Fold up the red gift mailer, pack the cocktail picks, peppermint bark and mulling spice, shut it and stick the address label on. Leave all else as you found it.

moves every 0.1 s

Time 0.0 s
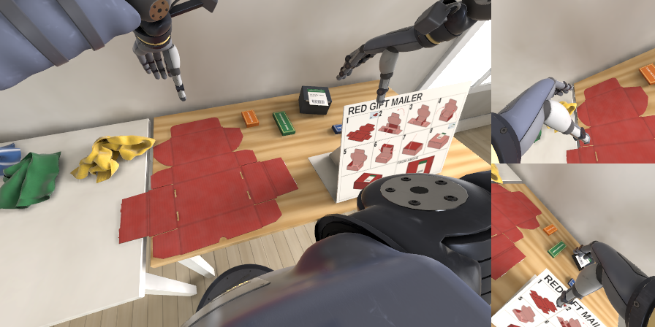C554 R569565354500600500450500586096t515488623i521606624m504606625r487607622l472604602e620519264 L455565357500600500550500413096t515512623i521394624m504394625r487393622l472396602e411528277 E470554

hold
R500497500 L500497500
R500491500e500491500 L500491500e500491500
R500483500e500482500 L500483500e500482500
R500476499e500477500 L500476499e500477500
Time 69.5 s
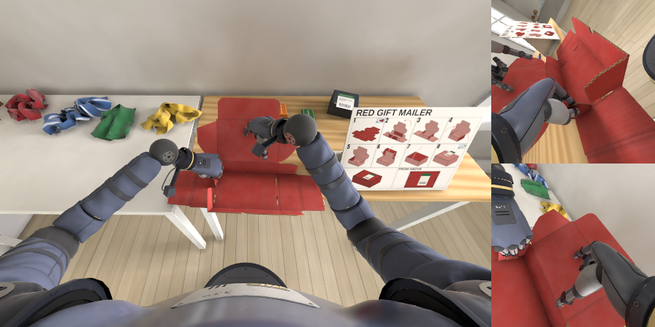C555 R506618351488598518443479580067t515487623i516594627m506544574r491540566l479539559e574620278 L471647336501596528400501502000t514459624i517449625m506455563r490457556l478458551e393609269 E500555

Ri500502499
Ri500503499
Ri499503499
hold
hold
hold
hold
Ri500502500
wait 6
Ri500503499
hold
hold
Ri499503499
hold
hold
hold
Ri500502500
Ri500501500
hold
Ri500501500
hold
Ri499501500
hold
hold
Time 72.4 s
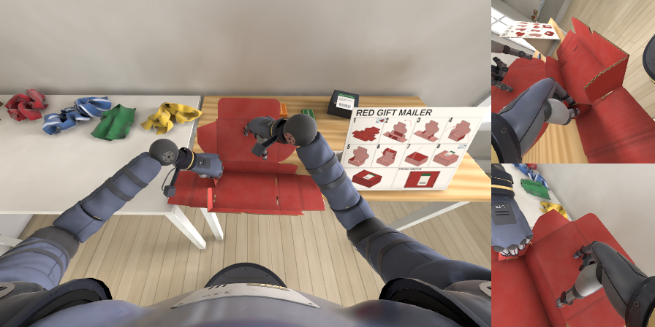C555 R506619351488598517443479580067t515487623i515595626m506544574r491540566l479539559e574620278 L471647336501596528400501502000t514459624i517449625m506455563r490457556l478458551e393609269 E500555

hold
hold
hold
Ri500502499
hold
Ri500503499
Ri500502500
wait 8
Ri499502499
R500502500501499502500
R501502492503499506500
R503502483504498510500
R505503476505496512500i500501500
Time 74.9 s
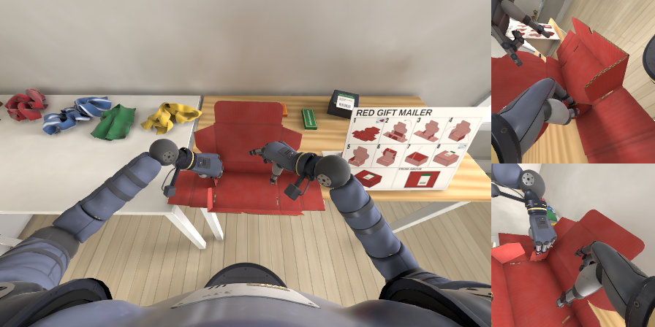C555 R512622328462590520441460570071t515488623i515602625m506544574r491540566l479539559e593624249 L471647336502596528400501502000t514459624i517449625m506455563r490457556l478458551e393609269 E500555

R519518455498493504500 L500514498502500501500
R514518453498493502500e530481452 L500514498503500501500
R508516452497495501500 L500514498504501501500
R504515451497496499500 L500514498504501501500
R502515451497497498500 L500514498505500501500
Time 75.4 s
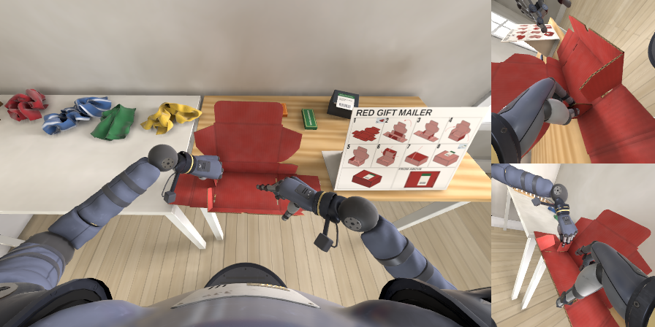C555 R518630301458590513436460565072t515487623i515605624m506544574r491540566l479539559e608614224 L471647336502593537400501502000t514459624i517449625m506455563r490457556l478458551e392610266 E500555

R502517456496497498500 L500514498505500501500
R501522470495497497500 L500514498506500501500
R500529485496498496500 L500514498507501501500
R499540497497499495500e491507495 L500514498507501501500
R499542502498499493500e487512498 L500513498507500500500
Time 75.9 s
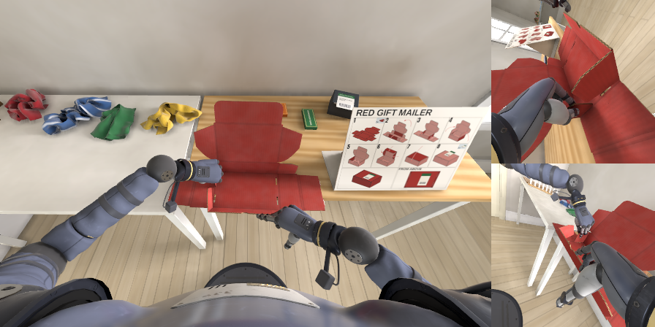C555 R519644286463593506431468565072t515487623i515605624m506544574r491540566l479539559e609609212 L471647335502587550400500502000t513459624i517449625m506455563r490457556l478458551e390611260 E500555

R499529504498500493500e486512500 L500513498507500500500
R499513506499501493500e487512501 L500512498507501500500
R500505509498501492500l500500501e487513505 L500512498508501500500
R500500514498501492500r499500501e487515512 L500512498509500499500
R500495519498501492500e487516519 L500512498509500499500
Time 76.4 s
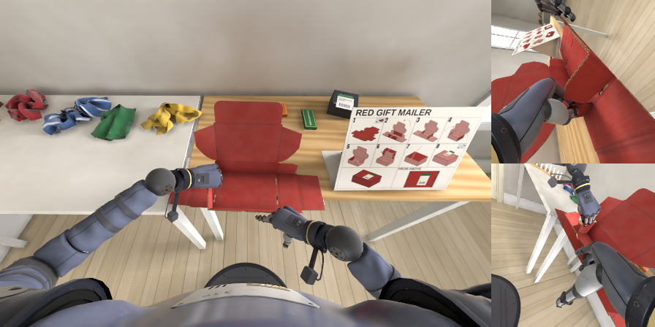C555 R519650290476597507428478566072t515487623i515605624m506544574r490540565l479538559e602616213 L471647335503577564400502502000t512459624i517449625m506455563r490457556l478458551e388612253 E500555

R499490520498500493500e488516525 L500511498509500499500
R499485520498500494500l500501501 L500511498510500499500
R500484516499500495500 L500511498510500499500
R500491509500500497500i500501500 L500511498510500499500
Ri500502499 L500511498511500499500
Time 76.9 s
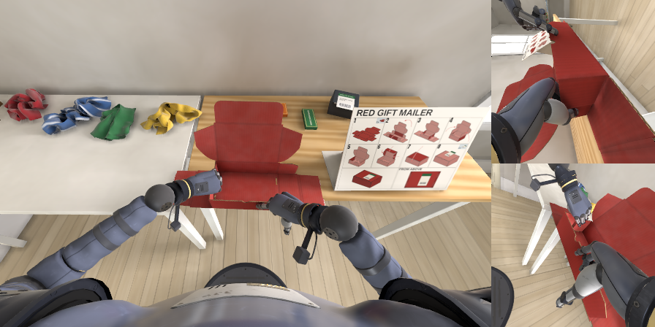C555 R519644297486599506427486567071t515487623i515604624m506544574r490540566l479539560e597622224 L471648334505563578400506502000t512459624i517449625m506455563r490457556l478458551e388613244 E500555

Ri500503499 L500511498511499499500
L500510499508499499500
Ri500505498 L500509499504500500500
hold
Ri499504498
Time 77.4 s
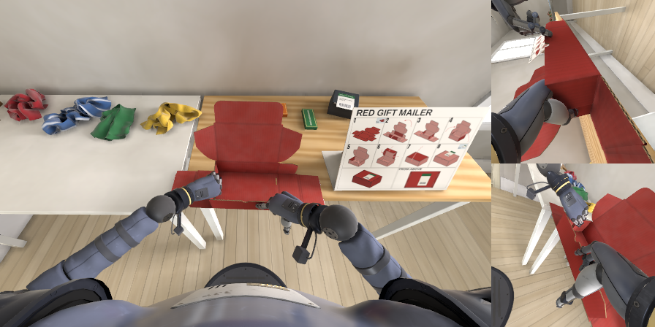C555 R519644297486599506427486567071t515487623i516604624m506544574r490540566l479539560e597622224 L471648334506552585400508503000t511459624i517449625m506455563r490457556l478458551e389615239 E500555

Ri499505498
hold
Ri499506498
R500501502
hold
hold
Ri498505498
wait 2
R513505496501500500500
R527509491502499501500
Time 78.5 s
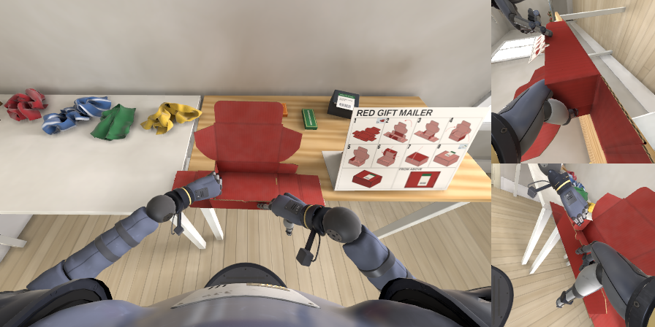C555 R523645295486599507427485566074t515487623i514609622m506544574r490540566l479539560e600620222 L471648334506552585400508503000t511459624i517449625m506455563r490457556l478458551e389615239 E500555

R539511490502497501500
R546511493502496501500i501497501
R550510498502495501500i501496502
R549509501501494501500e547438507
R538511503501494501500e533451513
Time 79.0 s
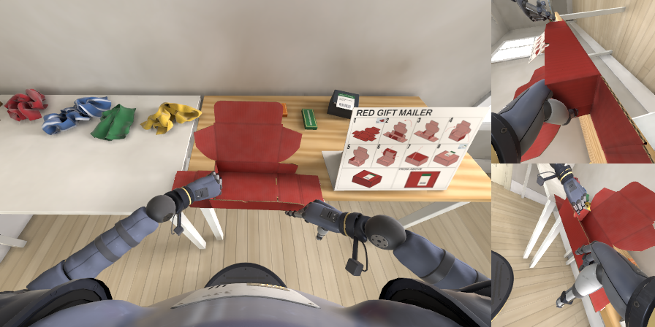C555 R546650293483598509421481559073t515487623i515606623m506544574r490540566l479539560e624593218 L471648334506552585400507502000t511459624i517449625m506455563r490457556l478458551e389615239 E500555

R525514504501494500500
R514512506501496499500
R509506511502497499500
R505502520
R503499529501499501500
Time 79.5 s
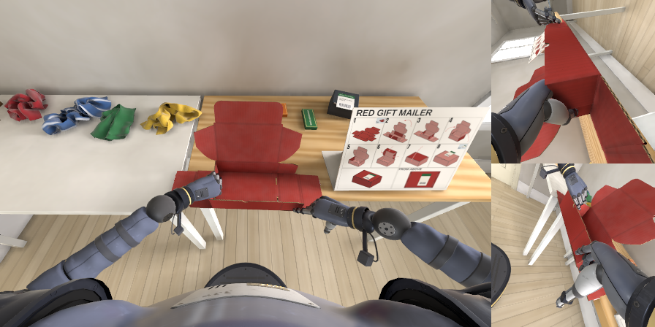C555 R553654300483598511418480553072t515487623i515606624m506544574r490540566l479539560e629585225 L471648334506552585400507502000t511459624i517449625m506455563r490457556l478458551e389615239 E500555

R497497534498498503500 Lt511461477
R491496534493497504500
R483495529488497504500
R476494523485498504500
R471493515486499503500
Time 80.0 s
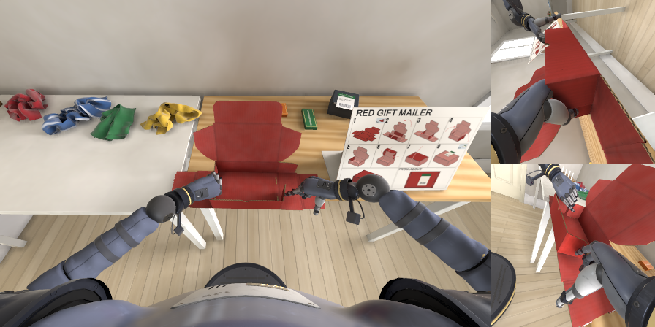C555 R544652313476597492417484553071t515487623i515604624m506544574r490540566l479539560e622599240 L471648334506552585400507502000t511459624i517449625m506455563r490457556l478458551e389615239 E500555

R468494507488499501500i500503499
R468496498492499502500i500504499
R470498491495500504500
R477500486495499504500
R484501486495498504500
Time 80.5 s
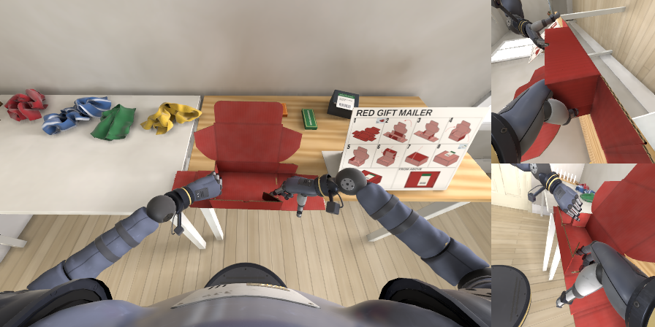C555 R530650309472594479416487553072t515487623i515605624m506544574r490540566l479539560e615607247 L471648334506552585400507502000t511459624i517449625m506455563r490457556l478458551e389615239 E500555

R490501489496498503500i501503499
R495501492497498502500
R498501496
R500500501
R506500509501501499500
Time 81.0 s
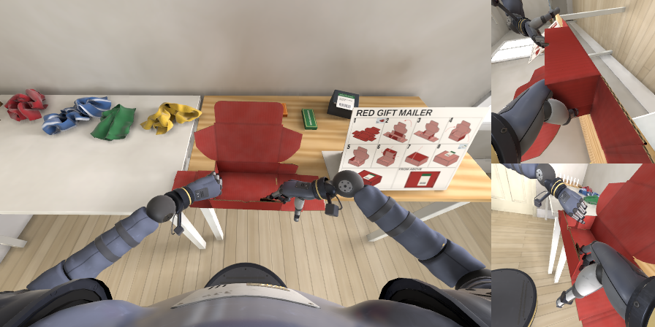C555 R528650307470592475416486552073t515487623i515607623m506544574r490540566l479539560e614608247 L471648334506552585400508503000t511459624i517449625m506455563r490457556l478458551e389615239 E500555

R514500516503502497500i501500500
R522501518506502495500
R528501515508502494500i501499500
R532503507511502496500
R534505499512502497500i499501499
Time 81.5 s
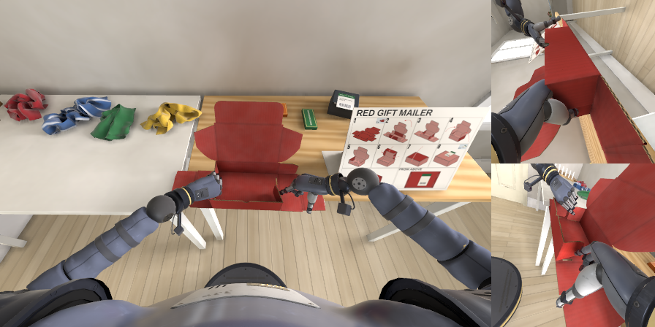C555 R542651313476597490417485553071t515487623i516603625m506544574r490540566l479539560e619603245 L471648334506552585400508503000t511459624i517449625m506455563r490457556l478458551e389615239 E500555

R531502500506505497500i499503499
R525497507499509496500
R520493514495513495500
R518492517494516494500
R520491519495518493500
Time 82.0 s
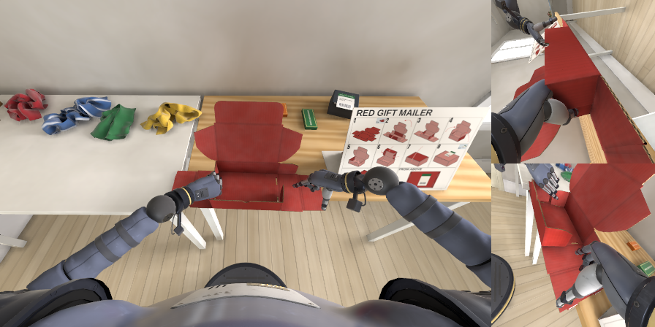C555 R555648318483598491429494570072t515487623i515606624m506544574r490540566l479539560e624596241 L471648334506552585400508503000t511459624i517449625m506455563r490457556l478458551e389615239 E500555

R521492520497518493500
R516494524497517494500
R509496529497515495500
R501499535496512497500
R494502536496510499500
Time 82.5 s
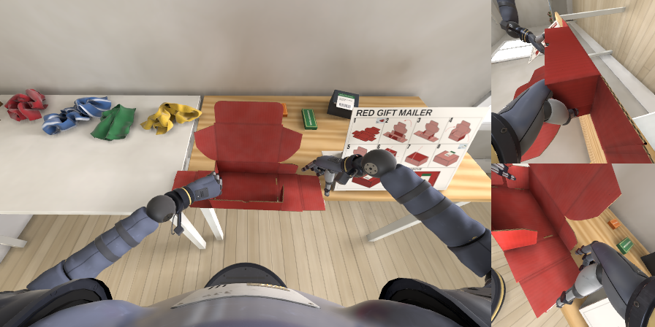C555 R560646333488599489450504587073t515487623i515606624m506544574r490540566l479539560e621599249 L471648334506552585400507503000t511459624i517449625m506455563r490457556l478458551e389615239 E500555

R488504528495506501500
R483507515493503502500
R479509505492502504500
R478509498493501506500 Lt512461477i509539475
R486505489495496505500
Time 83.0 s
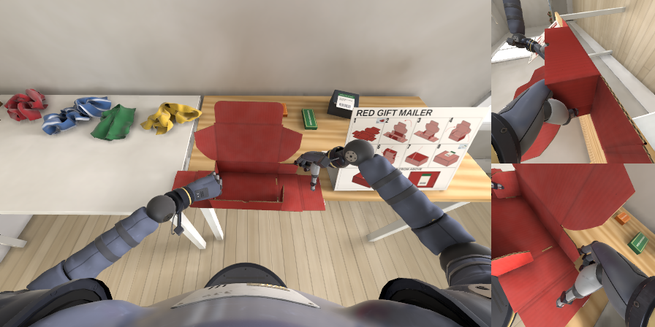C555 R550650337481596477454512588073t515487623i515606624m506544574r490540566l479539560e612606259 L471648334506552585400508503000t512459624i517449626m506455563r490457556l478458551e389615239 E500555

R497500483497490504500
R502498480500486504500
R501499480502483504500
R495501483505483504500
R490502487507484506500
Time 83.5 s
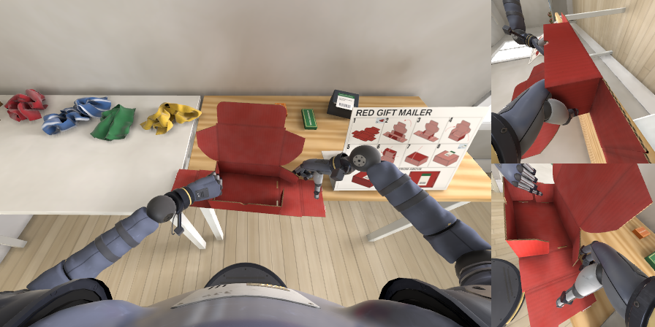C555 R549649327481595476431505573072t515487623i514606623m506544574r490540566l479539560e615604255 L471648334506552585400508503000t512459624i517448626m506455563r490457556l478458551e389615239 E500555

R485503490510485507500e497507490
R481503493512487505500i502500500
R474501497514491501500
R469499501515494497500i503502500
R467498504514498492500
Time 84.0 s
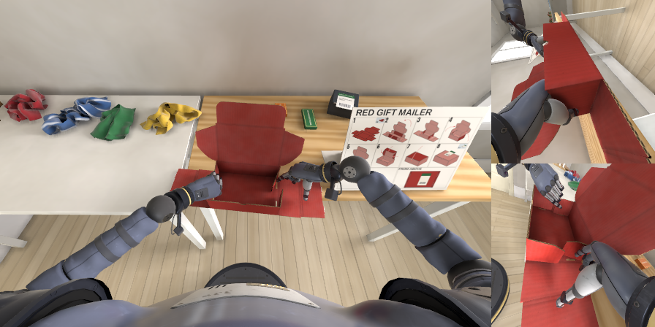C555 R537650326482598495420488558071t515487623i515602625m506544574r490540566l479539560e612608251 L471648334506552585400507503000t512459624i517449626m506455563r490457556l478458551e389615239 E500555

R469497509514502489500i503507498
R476497514512505490500i502506498
R483499515510505492500i501505498
R488500513507505495500i500504498
R492501510504504497500i499503499
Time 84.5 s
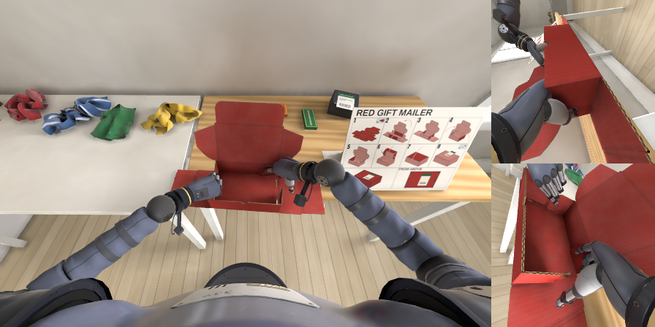C555 R528649332497599514423489563073t515487623i518606623m506544574r490540566l479539560e603615255 L471648334506552585400507503000t512459624i517449626m506455563r490457556l478458551e389615239 E500555

R496501506i498502499
hold
R503500500499500501500i498502499
R506501497497499502500i497501499
R513502489493497506500i497498500
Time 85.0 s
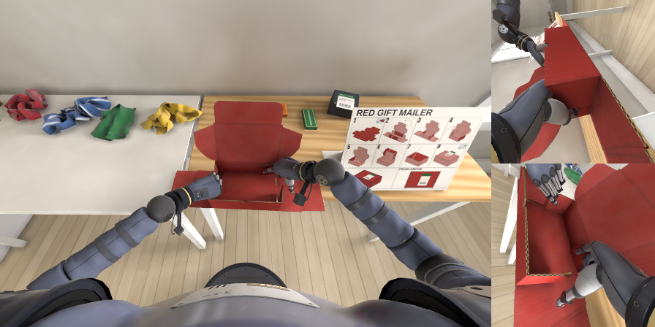C555 R529649332496599512422489562073t515487623i515607623m506544574r490540566l479539560e603616255 L471648334506552585400507502000t512459624i517449626m506455563r490457556l478458551e389615239 E500555

R521503483490495510500i498496501
R527503486488495511500i499496501
R530503492488496509500i500498501
R531502498490498506500i501501500
R530502501492499504500i501503500
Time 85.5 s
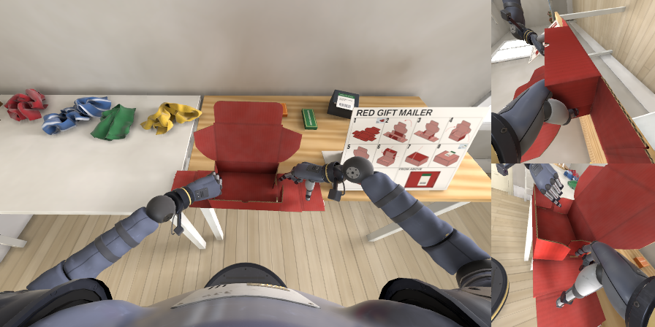C555 R543650326480598492420489559072t515487623i514604624m506544574r490540566l479539560e615606251 L471648334506552585400507502000t512459624i517449626m506455563r490457556l478458551e389615239 E500555

R519502502
hold
R500501501
hold
R501500500499501501500t500504501i500496501
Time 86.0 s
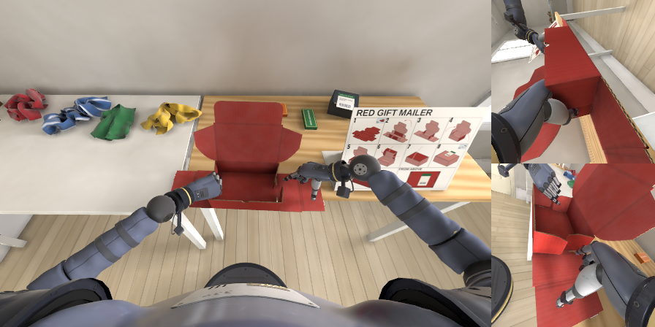C555 R546651326479597490420489559072t515488623i515606624m506544574r490540566l479539560e617604251 L471648334506552585400507502000t512459624i517449626m506455563r490457556l478458551e389615239 E500555

R509497498498503504500t500508502i500492502
R518494496496506507500t500514503i500486503m500500499r500500499l500500499
R524494494495508509500t500504500i500495500m500499500e510492481
R524496492494510510500t500509502i500490502m500500499
R524500489493511510500t501525500i502475500m500500497r500500497l501500498
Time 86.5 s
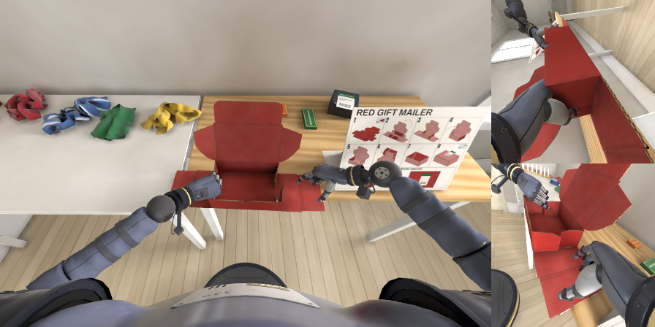C555 R556648322464592486431484571051t515501626i515590627m506544573r490540565l478539559e621600243 L471648334506552585400507502000t512459624i517449626m506455563r490457556l478458551e389615239 E500555

R524502485493511510500t500502500i500497500m500501500r501500500l501500500
R525503480493512511500t500509500i500491499m500500499r500500499l501500499
R525503476494513511500t499495498i499507498m500500502r500500502l500500501
R524504473494514512500t500491498i500512498
R523505471494514513500t500486498i500516499
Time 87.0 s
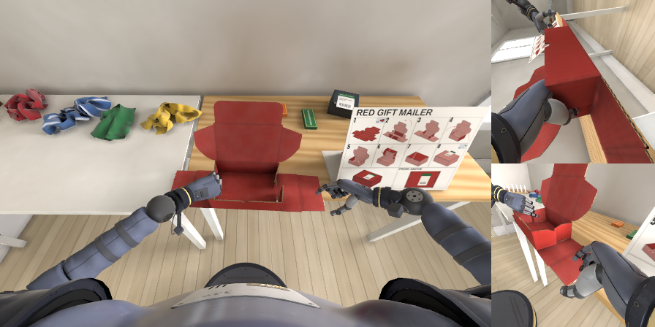C555 R568648310442581488454480587047t515505625i515589625m506544574r490540566l479539559e625594225 L471648334506552585400508503000t512459624i517449626m506455563r490457556l478458551e389615239 E500555

R522506470495514513500
R520506471495514512500
R516506473496513512500
R513506477497512512500
R509506482498511512500
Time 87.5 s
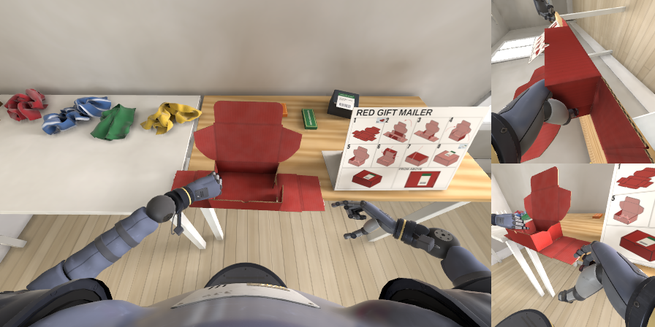C555 R577650296424565499481479596057t515498624i515596625m506544574r490540566l479539559e616596203 L471648334506552585400507503000t512459624i517449626m506455563r490457556l478458551e389615239 E500555

R505508489498511512500
R499518497498510511500
R495528503499508510500
R491531508499506508500e481525510
R488529511500504506500e484521512
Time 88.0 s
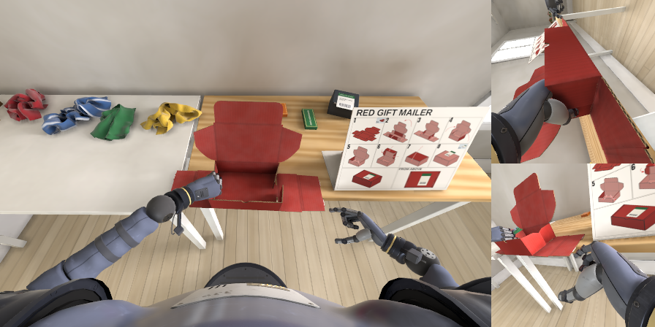C555 R574662296414550511500479598057t515497624i515596625m506544574r490540566l479539559e604607200 L471648334506552585400507502000t512459624i517449626m506455563r490457556l478458551e389615239 E500555

R481520510
R476508508
R482495505
R493486503500498499500
R500475502501496498500
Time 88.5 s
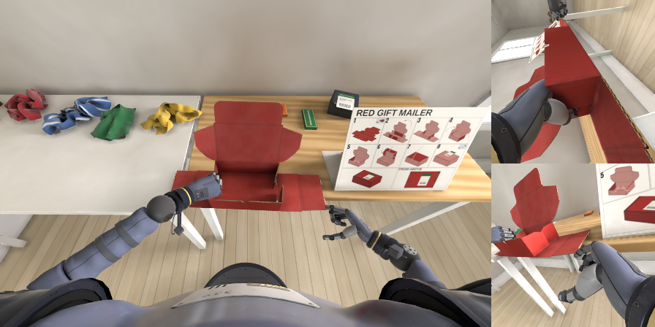C555 R567661299414549510499478598057t515497624i515596625m506544574r490540566l479539559e602611202 L471648334506552585400507502000t512459624i517449626m506455563r490457556l478458551e389615239 E500555

R502468502503493497500
R500466504506490495500
R497470506508487494500e520487511
R496475507510485493500i500501500
R496480507510484493500 Lt513461477
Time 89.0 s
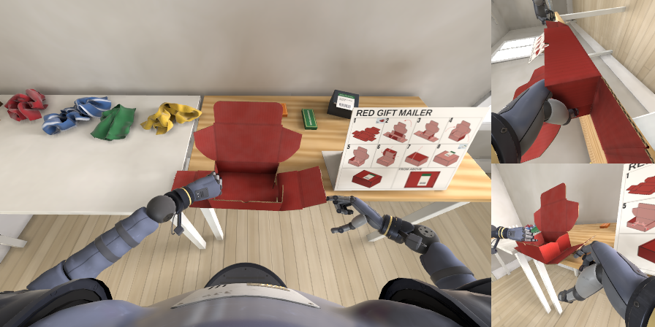C555 R566646301418558499476467591057t515498624i515595626m506544574r490540566l479539559e611604205 L471648334506552585400508503000t512459624i517449626m506455563r490457556l478458551e389615239 E500555

R495483507510484493500
R495486507510484493500
R494487508510484493500
R493487509511485493500
R491487510511486493500
